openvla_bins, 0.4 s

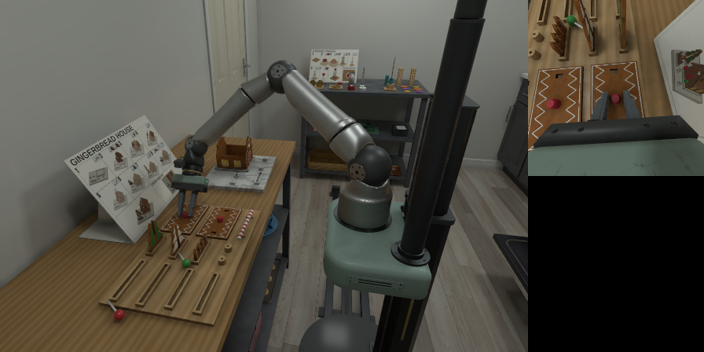R -255 118 1045, -12 98 -17, -97 -9 21, 26. Base. Camera 620, -2 -88 -47

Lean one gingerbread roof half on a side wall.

128 128 128 128 128 128 46 128 128 128
